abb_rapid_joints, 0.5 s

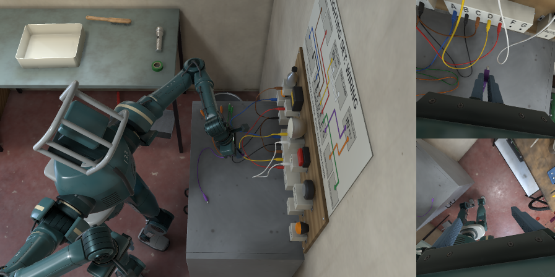R joints 160 49 -118 100 -42 111 -131, 323 -252 1340, 0 0 -100, 0 -100 0, 110. L joints 86 81 -77 131 70 -90 76, 406 353 1077, 40 19 -90, 44 -90 1, 10. Torso joints 452. Base. Camera 671 -365 2421, -26 46 -85, 88 47 -1
T_ROB_R: MoveAbsJ [160.2,49.0,-117.6,100.4,-42.3,110.7,-130.8], vmax, fine, tool0;
T_ROB_R: g_MoveTo 110.0;
T_ROB_L: MoveAbsJ [85.6,80.6,-77.1,131.3,69.7,-90.3,75.6], vmax, fine, tool0;
T_ROB_L: g_MoveTo 10.4;
Set_torso [451.9];
Set_base [0.0,0.0,0.0];

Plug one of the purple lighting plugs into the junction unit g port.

T_ROB_R: MoveAbsJ [160.2,49.0,-117.6,100.4,-42.2,110.7,-130.8], vmax, fine, tool0;
T_ROB_L: MoveAbsJ [87.0,60.4,-83.1,117.7,62.7,-90.3,82.6], vmax, fine, tool0;
T_ROB_L: g_MoveTo 0.0;
Set_base [0.1,0.0,0.0];
